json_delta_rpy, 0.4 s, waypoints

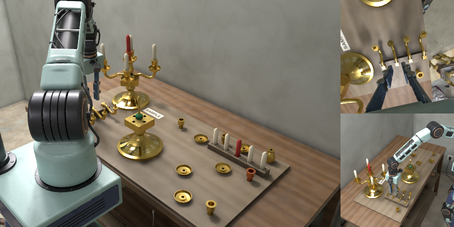R 433 510 914, 1 6 -100, -100 -1 -1, 31. Base. Camera -275 -615 1613, 62 60 -51, 70 -71 1

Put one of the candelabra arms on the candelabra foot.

{"arm": {"position": {"x": 2.4, "y": 2.5, "z": -46.8}, "rotation": {"roll": 0.0, "pitch": 0.0, "yaw": -0.6}}, "base": {"forward": -0.2, "left": 0.1, "turn_left": 0.0}}
